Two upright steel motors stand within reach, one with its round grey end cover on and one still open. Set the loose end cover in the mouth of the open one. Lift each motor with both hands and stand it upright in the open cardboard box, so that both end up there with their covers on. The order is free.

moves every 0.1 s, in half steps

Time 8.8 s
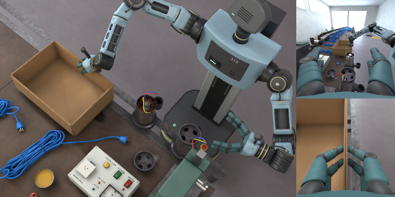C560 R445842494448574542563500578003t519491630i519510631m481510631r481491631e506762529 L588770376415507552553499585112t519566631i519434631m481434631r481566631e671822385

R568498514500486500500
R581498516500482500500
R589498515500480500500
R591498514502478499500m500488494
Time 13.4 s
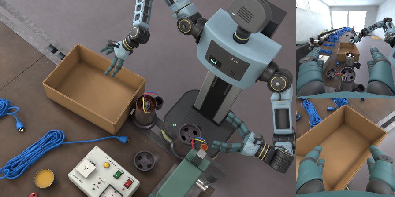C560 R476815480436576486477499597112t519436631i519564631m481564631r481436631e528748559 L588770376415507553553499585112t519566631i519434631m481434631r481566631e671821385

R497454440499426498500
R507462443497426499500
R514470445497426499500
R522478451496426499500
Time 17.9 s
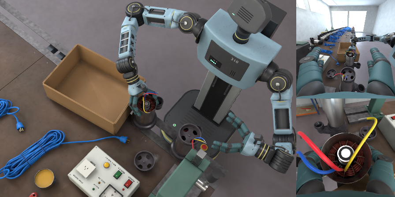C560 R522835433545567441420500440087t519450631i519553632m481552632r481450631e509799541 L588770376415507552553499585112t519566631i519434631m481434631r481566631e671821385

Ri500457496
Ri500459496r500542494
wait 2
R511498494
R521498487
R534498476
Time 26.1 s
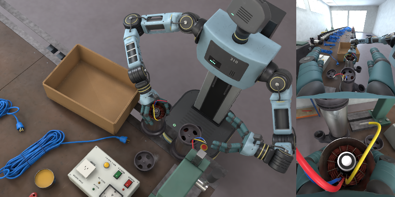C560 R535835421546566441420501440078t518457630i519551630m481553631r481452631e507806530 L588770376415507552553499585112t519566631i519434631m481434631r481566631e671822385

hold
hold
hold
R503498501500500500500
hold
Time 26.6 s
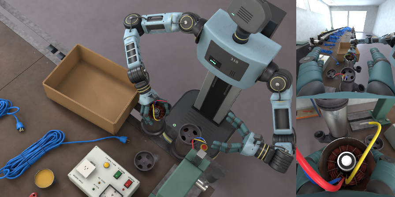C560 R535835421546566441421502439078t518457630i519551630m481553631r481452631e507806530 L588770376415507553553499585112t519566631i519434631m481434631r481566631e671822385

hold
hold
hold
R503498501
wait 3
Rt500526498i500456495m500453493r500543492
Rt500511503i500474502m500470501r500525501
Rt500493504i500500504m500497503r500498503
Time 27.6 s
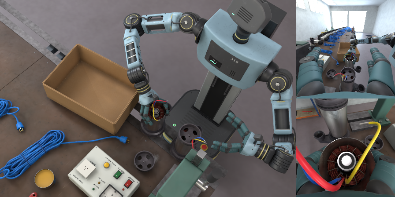C560 R535835421546566441421502439080t518456630i519551630m481553631r481452631e507806530 L588770376415507553553499585112t519566631i519434631m481434631r481566631e671822385

Rt500481501i500512501m500510500r500485500
Rt500482499i500512500m500511499r500483498
Rt500485497i500510499m500511498
R504500501t500495499i500507499m500505499r500494499
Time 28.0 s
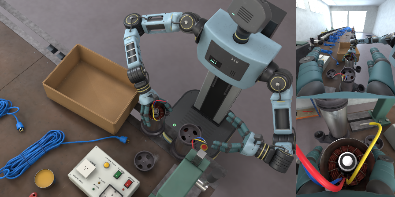C560 R535835421546566441420502439112t518435631i519565630m481564631r481437631e507806530 L588770376415507553553499585112t519566631i519434631m481434631r481566631e671822385

Rt500501500i500503500m500501500r500499500
Ri500500501
Ri500497502m500499501
Ri500495502m500499501
Ri500494502m500499501
Ri500493502
Ri500493502m500498500
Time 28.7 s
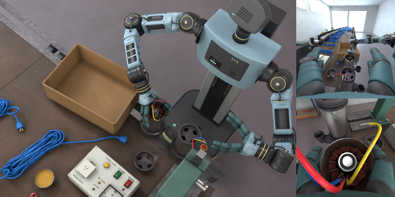C560 R535835421546566441421502439112t518436631i519567630m481565631r481435631e507806530 L588770376415507552553499585112t519566631i519434631m481434631r481566631e671822385

Ri500493502
hold
hold
Ri500495502
Ri500494502
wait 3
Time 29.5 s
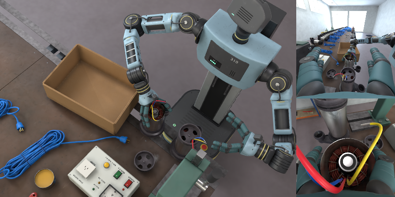C560 R534835421547566441421502439112t518436631i519565630m481564631r481435631e507806530 L588770376415507552553499585112t519566631i519434631m481434631r481566631e671822385

Ri500493503m500500501
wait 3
Ri500491503
hold
Ri500490504
Rm500498500
hold
Rm500498500
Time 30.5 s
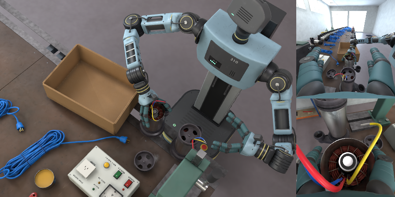C560 R534835421547566441421502439112t518436631i519566631m481564631r481435631e507806530 L588770376415507552553499585112t519566631i519434631m481434631r481566631e671822385

Ri500489504m500498500
hold
Ri500489504
Ri500489504
Rm500501500
hold
Ri500488503
Rm500501500
hold
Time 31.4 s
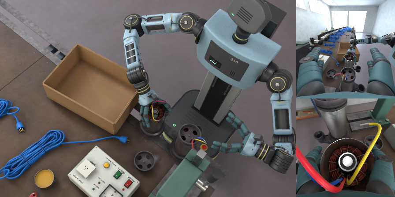C560 R534835421547566441421502439111t518436631i519563631m481564631r481435631e507806530 L588770376415507552553499585112t519566631i519434631m481434631r481566631e671822385

hold
hold
Ri500490504
Ri500491504 L503498503
Rm500499501
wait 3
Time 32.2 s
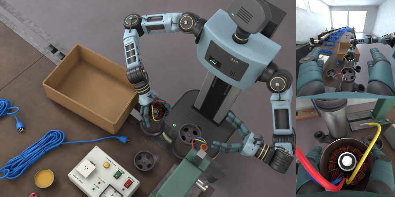C560 R534835421547566441421502439112t518436631i519564631m481564632r481435631e507806530 L588770376415507553553499585112t519566631i519434631m481434631r481566631e671822385

hold
Ri500489503
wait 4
Ri500491502m500500499
hold
Ri500492502
Ri500492503
Ri500492503
Ri500492503
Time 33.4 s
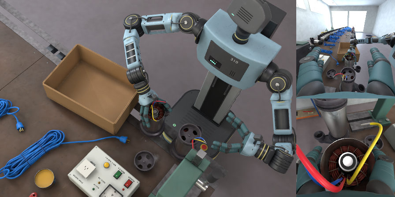C560 R534835421547566441421502439112t518436631i519564631m481564631r481435631e507806530 L588770376415507553553499585112t519566631i519434631m481434631r481566631e671822385

hold
Ri500491504
Rm500500501
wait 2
Ri500488504
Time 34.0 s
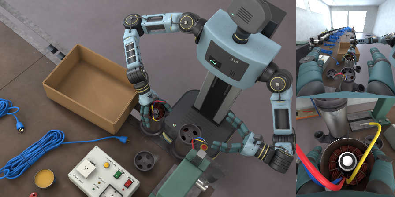C560 R534835421547566441421502439112t518436631i519565631m481565631r481435631e507806530 L588770376415507553553499585112t519566631i519434631m481434631r481566631e671822385

hold
Rm500499500
Ri500489504
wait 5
Ri500488503
hold
Ri500488503m500501500
hold
hold
hold
Ri500491503
hold
hold
Ri500492503m500499499
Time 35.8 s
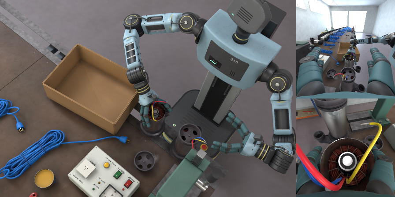C560 R534835421547566441421502439111t518436631i519563631m481565631r481435631e507806530 L588770376415507553553499585112t519566631i519434631m481434631r481566631e671822385

hold
hold
Rm500500501
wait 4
Rm500500499
hold
hold
Ri500490504
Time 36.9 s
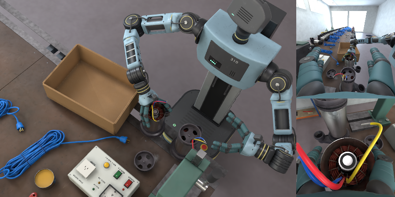C560 R534835421547566441421502439112t518436631i519564631m481564631r481435631e507806530 L588770376415507553553499585112t519566631i519434631m481434631r481566631e671822385

hold
hold
hold
Ri500488504
hold
Ri500487504
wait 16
Ri500488503
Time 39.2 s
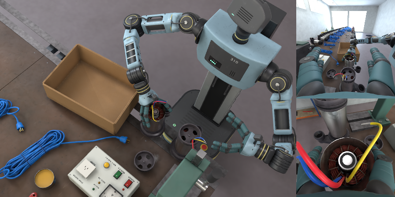C560 R534835421547566441421502439111t518436631i519563631m481564631r481435631e507806530 L588770376415507553553499585112t519566631i519434631m481434631r481566631e671822385

hold
hold
Ri500490503
Ri500491503
hold
Ri500491503
Ri500491503
Ri500491503
Ri500492503
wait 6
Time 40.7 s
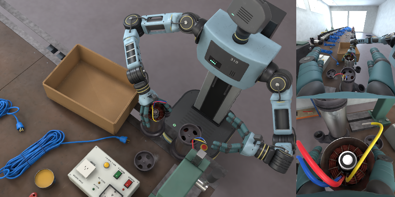C560 R534835421547566441421502439112t518436631i519565631m481564631r481435631e507806530 L588770376415507553553499585112t519566631i519434631m481434631r481566631e671822385

R503478516499502504500 L513512494499496498500t500498501i500503501m500503501r500497501
R497452528 L525526486497490497500t500494502i500509503m500509503r500491503
R486422540497500505500 L537546477497486497500t500498500i500504501m500504501r500496501
R483404544497500503500 L543562477496484493500t500495501i500509502m500509502r500491502
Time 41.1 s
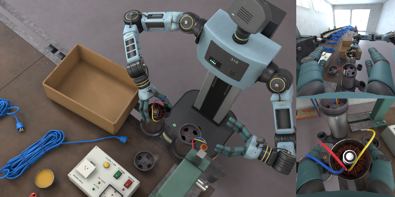C560 R533827425545567441420500439107t518436631i519559633m481565630r481435631e507803533 L592775373412509547548499588107t519562632i519439633m481439633r481561633e675823387

R501406523496504501500 L541576483491488486500t500503499i500496499m500496499r500504499
R530416490497510499500i500503499m500499501 L536584488486494477500t500502499i500496498m500496498r500504498
R563438461495514497500i500507498 L532590494484500471500i500495498m500495498r500505498
R585460445492518496500i500507497 L530592501483504468500
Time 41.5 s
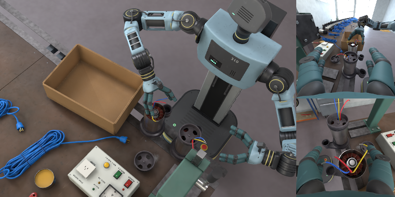C560 R537814424543566438418500443107t518436631i519559633m481564631r481435631e506799532 L597788371412521543544500590111t519564631i519437632m481437632r481563632e683826392

R598486439487524494500i500505498 L524592509482504466500
R602506439482532491500 L513590519482504466500
R603522443477536488500 L496588527483504468500
R601538448475536489500 L478582535485504473500
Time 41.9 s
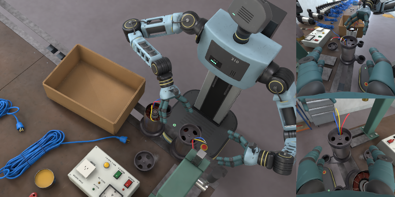C560 R555815412532558425408499460112t518436631i519564631m481564631r481435631e506805521 L600806373420543542546500589112t519564631i519436631m481436631r481564631e688825395

R584560460478530490500 L461574542486504475500
R562584471483522493500 L448564548487504479500
R537602486488516496500 L442556548489504480500
R518612498492510496500 L442548546493504485500
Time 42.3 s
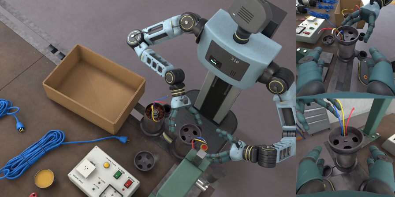C560 R565829406524549416404500473112t518436631i519564631m481564631r481435631e512818515 L591818381427556540548500587112t519564631i519436631m481436631r481564631e687825394

R508608504495508497500 L447542538495502491500
R504596505496506499500 L456534531
R504576505 L466528524
R502556506498504501500 L474520517
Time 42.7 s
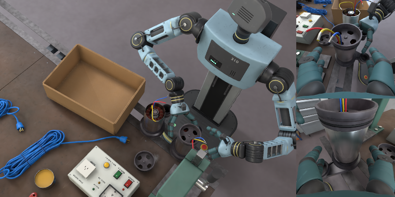C560 R565844407521547414403500476112t518436631i519564631m481564631r481435631e517826521 L584824386429558540549500587112t519564631i519436631m481436631r481564631e684827394

R501532504 L485512511
L492504507
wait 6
L501498504
hold
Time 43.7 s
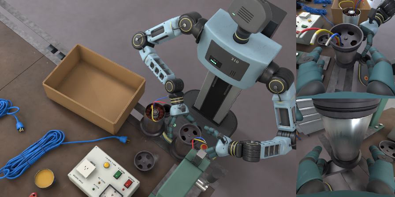C560 R565847407520547414403500477112t518436631i519564631m481564631r481435631e519827522 L582825387429558540549500587112t519564631i519436631m481436631r481564631e682828394

hold
hold
R503508489 L487512511
R505514477 L470524518e475516506
R508520466 L456536525
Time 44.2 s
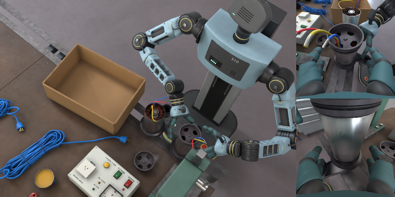C560 R566848405520547414403500477112t518436631i519564631m481564631r481435631e520828520 L580827388429558540549500587112t519564631i519436631m481436631r481564631e681829395

R507520464 L452538526
R507518468 L456534527
R507514477 L468528523
R506508485 L480516515
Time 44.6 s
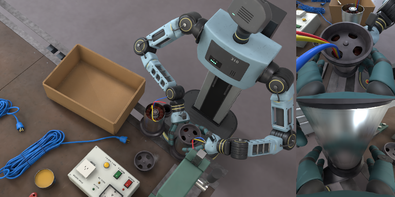C560 R567852399520547414403500477112t518436631i519564631m481564631r481435631e522831515 L572833392429558540549500587112t519564631i519436631m481436631r481564631e676832396

hold
hold
L501500502
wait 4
R499500503
hold
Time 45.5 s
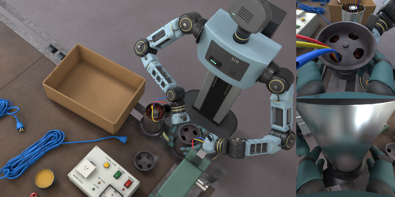C560 R567852398520547414403500477112t518436631i519564631m481564631r481435631e522831514 L571834393429558540549500587112t519564631i519436631m481436631r481564631e676832396

hold
hold
Rt500507500i500494500m500494500r500506500 Lt500494500i500506500m500506500r500494500
R501498502t500513500i500488500m500488500r500512500 Lt500488500i500512500m500512500r500488500
Rt500512500i500488500m500489500r500512500 Lt500488500i500511500m500511500r500489500
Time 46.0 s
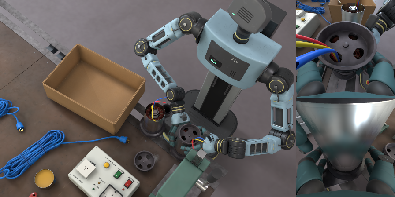C560 R567852398520547414403500477099t518443631i519558631m481558632r481441631e522831514 L571834393429558540549500587100t519558631i519442632m481442632r481558632e676832396

Rt500512500i500489500m500489500r500511500 Lt500489500i500511500m500511500r500489500
Rt501500500i500489500m500489500r500511500 Lt500501500i500499500m500511500r500489500
Ri500501500m500489500r500511500 Lm500511500r500489500
Rt500499500m500502499r500505500 Lt500499500i500501500m500499500r500501500
Rt500513501i500485501m500489500r500513500 Lt500488500i500517501m500514500r500486500
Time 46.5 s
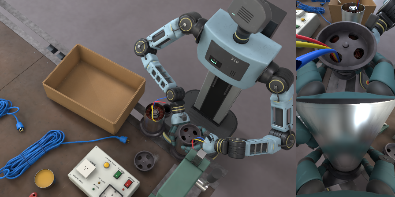C560 R567852398520547414403500477091t519446631i519553631m481548631r481452631e522831514 L571834393429558540549500587093t519554631i519445631m481451631r481548631e676832396

Rt500524500i500467499m500472498r500529498 Lt500477500i500533499m500530498r500470498
Rt500531498i500455494m500458494r500541494 Lt500470499i500545496m500543493r500458493
Li500544495
Rm500460493r500539493
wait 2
R500482500 L501482502
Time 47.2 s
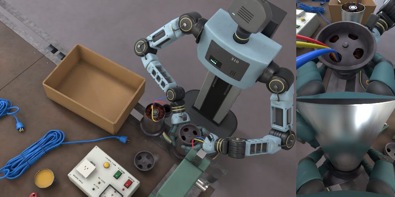C560 R567852399520547414403500477085t519450631i519551631m481546631r481454631e522831514 L571834393429559540549500587087t519551631i519448631m481452631r481546632e676832396

R500462500 L501462502
R499432503 L499430503
R498398507 L498396507
R496364514 L499362511e450466457
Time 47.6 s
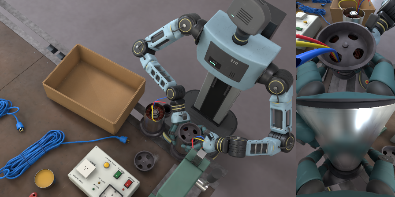C560 R566845398520548415403500477085t518450631i519551631m481546631r481455631e520829513 L570827392430559540549500587087t518551631i519447631m481452631r481546632e673830393

R493350517 L497346511e436458452
R488346514 L492342509e429448450
R483350514 L487346511e426438448
R478352516 L481348513
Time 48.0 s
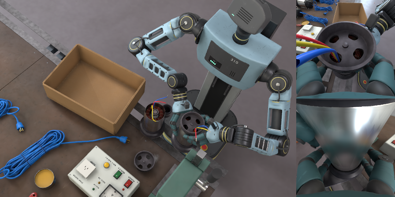C560 R564821399520548415403500477085t519450631i519551631m481546631r481455631e514820507 L568803393430559540549500587087t518551631i519448631m481452631r481546632e662822385

R470354523 L473350519
R450368535496496499500 L454364532501498502500
R427386547496494499500 L433382545501494502500
R404418559496490499500 L409412557499490503500
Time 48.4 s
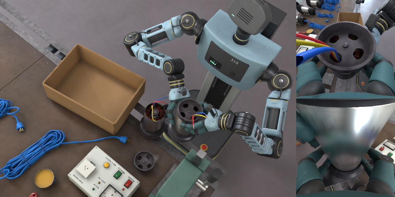C560 R558802402521548415403500476085t519450631i519551631m481546631r481455631e508809508 L563784396430559539548499587087t518551631i519448631m481452631r481546632e647808379

R387442566496488501500 L395438566499488504500e401452513
R378466571498488501500 L386460571499488504500
R379478573498488501500 L384474571501488504500
R381488573496490501500 L387482573501490504500
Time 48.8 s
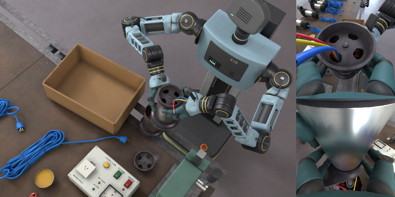C560 R536793414528548417405501469085t519450631i519551631m481546631r481455631e505802527 L541775409427560534542500591087t518551631i519448631m481452631r481546632e630800382

R383494574496490501500 L390490574501490504500
R384500576498492501500 L392496575499492504500e420476551
R386504577498494501500e521460577 L392500575499494504500
R386510577498494501500e521464563 L393506577501494504500
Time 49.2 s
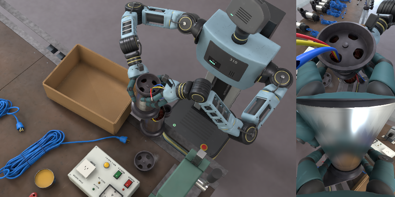C560 R515794427532547418407501464085t519450631i519551631m481546631r481455631e508795543 L520776421426560530537500593087t518551631i519447631m481452631r481546632e616795390

R387514579498494501500e518466549 L393510577501494504500
R389516578498494501500e512474532 L395512578501494504500
R391518580498494501500 L397514578e438454575
R393524579498494501500 L400522579501494504500e446444574
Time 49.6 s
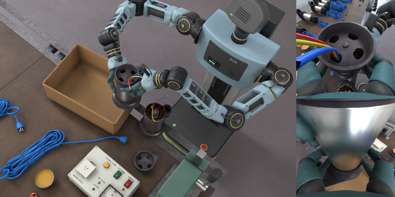C560 R495798439535547419408501461085t519450631i519551631m481546631r481455631e511789551 L500780434425560527534500594087t518551631i519447631m481452631r481546632e604789402

R402538574 L408534574e455446574
R426568558498496501500 L432564556501496504500e468474557
R454594538 L459592535501498504500e481516538
R481612519 L486610515e496548514
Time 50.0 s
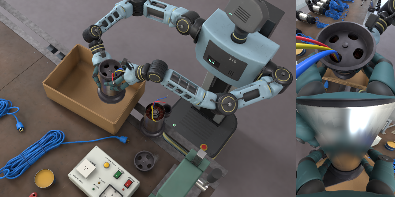C560 R480807449537546419409500458085t518450631i519551631m481546631r481455631e512791551 L485789444424560525532500595087t518550631i519447631m481452631r481545632e598784412

R500614506 L503612503e503562503
R508604504 L513602500e510558497
R510592505 L515588501501500504500e508554499
R515576508498500507500e511556490 L521574506499500509500e514552491
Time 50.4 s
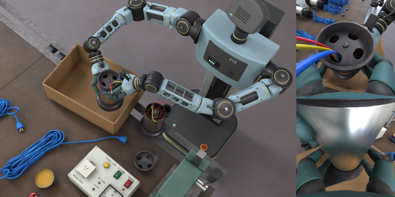C560 R478830450537547420409500458085t519450631i519551631m481546631r481455631e512798550 L483811445423559525531500595087t518550631i519447631m481452631r481545632e600794412

R518562509496500512500e523572493 L530562507498500513500e521554481
R521552508495500516500e533590491 L534554508497502518500e529554478
R521546508495500516500e542600486 L536548507498502520500e527552481
R520540508494500515500e545600477 L532542508497502518500e525544487
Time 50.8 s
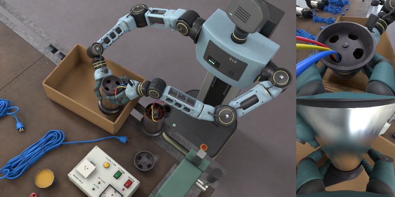C560 R480841451534548419410492458085t519450631i519551631m481546631r481455631e518811549 L486823446419554523531505595087t518551631i519447631m481452631r481546632e604803408

R515532508494500513500e548596467 L528534508497502516500e520540491
R513522506495500510500e546588460 L523524507497502511500e514528498
R511516507496500508500e540574455 L521516506499500509500e510522499
R510506505497500505500e526548464 L518504503500500506500e506512500
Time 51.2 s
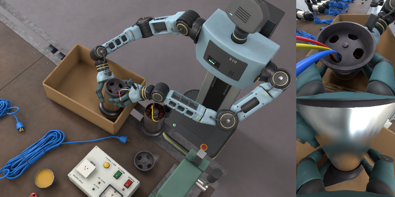C560 R481848451530548418410485458085t519450631i519551631m481546631r481455631e526826544 L489831447416549523530509595087t518551631i519447631m481452631r481546632e608810407

Re512524477 Le503504501
hold
hold
hold
R505488503500500500500 L509486501500500500500
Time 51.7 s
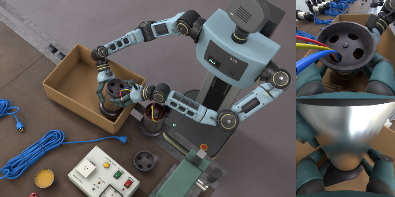C560 R481848452530548418411484458085t519450631i519551631m481546631r481455631e528829542 L490831447415548523530509595087t518551631i519447631m481452631r481546632e608810407

hold
hold
hold
hold
R506488504500500500500 L511486501
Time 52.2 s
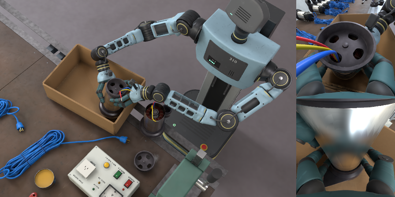C560 R481848452530549418410484458085t519450631i519551631m481546631r481455631e528829542 L489831447415548522530509595087t518551631i519447631m481452631r481546632e608810407

hold
hold
hold
R507494502t500522500i500467498m500470497r500530497 L509496501t500479500i500533499m500532497r500470496
Rt500507500i500489501m500490500r500510500 Lt500493500i500511501m500511500r500490500
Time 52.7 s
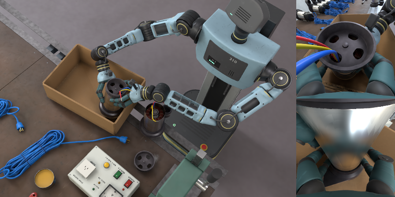C560 R481848452529549418410484458086t519450631i519551631m481546631r481455631e528829542 L489831447415548523530509595088t518551631i519447631m481452631r481546632e608810407

Rt500499500i500501500m500501500r500499500 Lt500501500i500499500m500499500r500501500
Rt500497500i500503500m500503500r500497500 L506494500500500500500t500503500i500497500m500497500r500503500
Rt500495500i500505500m500505500r500495500 Lt500505500i500496500m500495500r500505500
R504500501500500500500t500487500i500514499m500517499r500482499 Lt500510501i500488500m500485500r500517500
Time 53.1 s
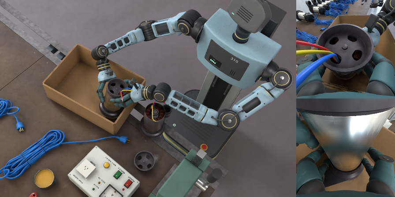C560 R482847452529549418410484458095t518445631i519556631m481551631r481450632e528829542 L490830447415548523530509595098t518556631i519442631m481447631r481550632e608810407

Rt500489500m500517499 Lt500510500i500488499m500485499
Ri500506500m500511500r500489500 L502502499i500492500m500491500r500511499
Rt500499500m500503500r500496500 Li500501500m500498500
hold
